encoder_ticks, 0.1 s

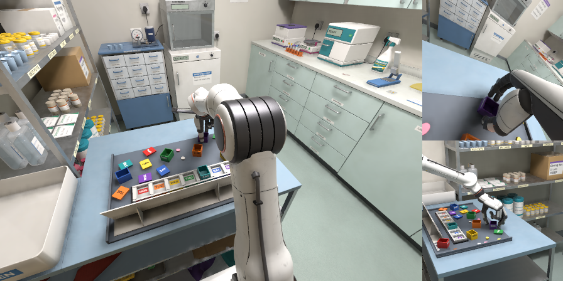R joints 6 23 93 -34 37 29, 749 -96 48, 0 0 -100, 89 -46 0, 54, tips 21 28 177, 34 104 178, 9 104 178, -14 57 94, -30 56 84. Torso joints 395. Base. Camera 22 127 632, 72 -27 -64, -34 -94 0
2112,2313,3102,1662,2464,2382,54,21,28,177,34,104,178,9,104,178,-14,57,94,-30,56,84,395,0,0,2048

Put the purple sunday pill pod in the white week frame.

2113,2312,3102,1661,2463,2384,53,21,30,177,34,102,178,9,102,178,-14,57,94,-30,56,84,395,0,0,2048
